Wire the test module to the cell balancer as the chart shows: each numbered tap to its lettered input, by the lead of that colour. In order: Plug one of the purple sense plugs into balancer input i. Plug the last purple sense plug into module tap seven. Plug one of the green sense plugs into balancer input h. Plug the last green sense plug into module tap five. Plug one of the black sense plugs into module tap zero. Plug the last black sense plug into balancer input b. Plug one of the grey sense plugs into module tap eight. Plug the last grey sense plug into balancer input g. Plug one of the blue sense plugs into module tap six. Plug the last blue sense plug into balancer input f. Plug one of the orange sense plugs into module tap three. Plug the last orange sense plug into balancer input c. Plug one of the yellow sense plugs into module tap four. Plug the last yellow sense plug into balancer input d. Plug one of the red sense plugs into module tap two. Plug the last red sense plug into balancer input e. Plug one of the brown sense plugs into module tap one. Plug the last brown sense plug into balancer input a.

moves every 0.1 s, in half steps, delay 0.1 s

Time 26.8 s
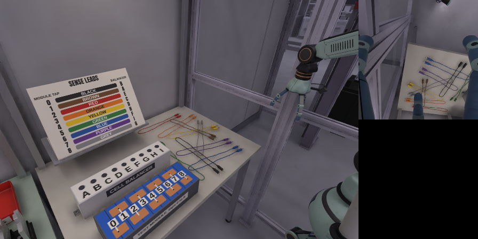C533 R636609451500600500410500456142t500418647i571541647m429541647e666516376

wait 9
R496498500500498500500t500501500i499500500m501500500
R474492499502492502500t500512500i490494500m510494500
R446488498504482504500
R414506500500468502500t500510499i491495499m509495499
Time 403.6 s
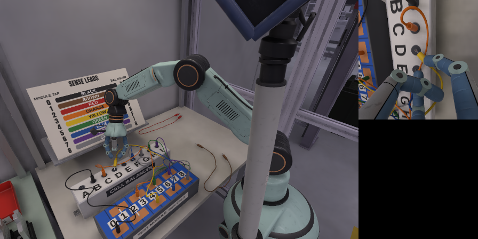C533 R437648406496591460484539591028t500528602i516509647m484510646e513553405

R498530494506502500500
R498524500
R498518502504500502500
R498510504
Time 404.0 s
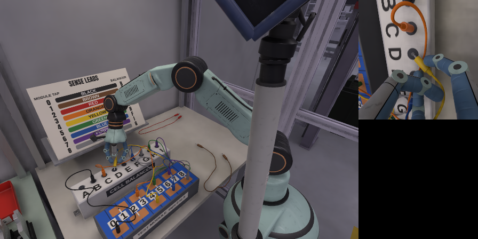C533 R436654405495593463485536592028t500528602i516509647m484510646e511554404

hold
hold
hold
Ri487493494m512493495
Ri485492492m514491492
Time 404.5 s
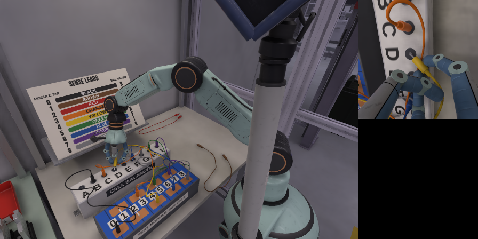C533 R436655405495593464485535592028t500528603i516509647m484510646e511554404

Ri485492492m514491492
Ri485494491m515494491
Ri485497492
Rm515498492
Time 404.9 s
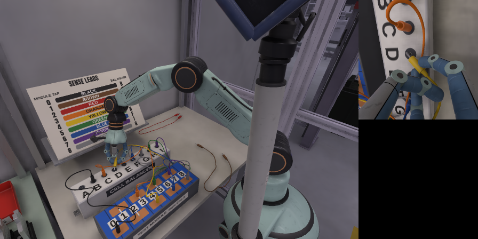C533 R436655405495593464485535592019t500528603i511502644m488502644e511554404

Rt500500498
Rt500500497
hold
hold
R502490498506492506500
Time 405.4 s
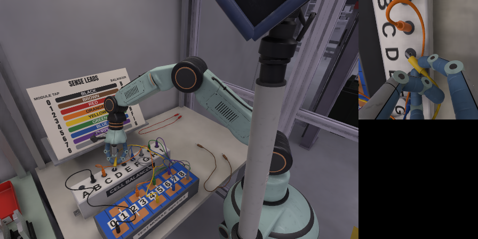C533 R436655405495593464485535592019t500528600i511502643m488502643e511554404

R502480496515482513500
R502480492523472519500
R502486492529464523500
R502490494533460525500
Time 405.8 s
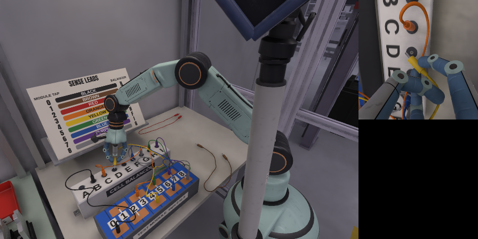C533 R436652405490596473470524593019t500528600i511502643m488502643e514549401

R502492494533458525500
R504492494531456523500
R502492494529456523500
R502494496529458521500
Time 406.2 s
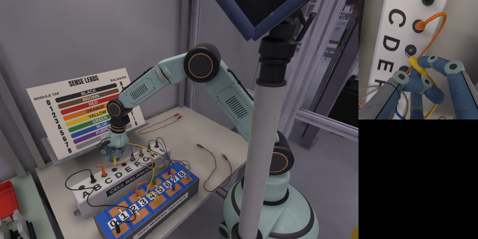C533 R436650404479597491441494580018t500528600i511502643m488502643e520541396

R504494494529458521500
R504494494529456521500
R504496494527458523500
R504496494520472535500
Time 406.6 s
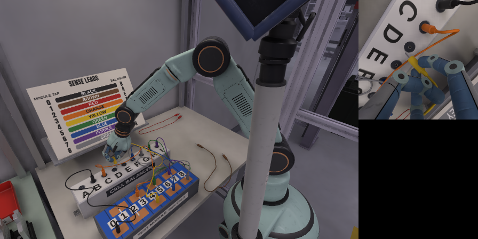C533 R436649403464593502421468553018t500528600i511502643m488502643e525536393

R506494494512486548500
R508492492508490550500
R506494490512484546500
R504498490521470533500
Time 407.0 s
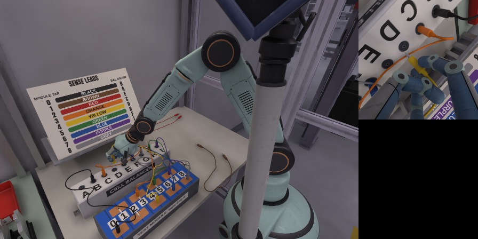C533 R437647402437577505429439535018t500528600i511502643m488502643e531532392

R504500492531462519500
R502506492528464511500
R502512492520472505500
R500510496510484502500
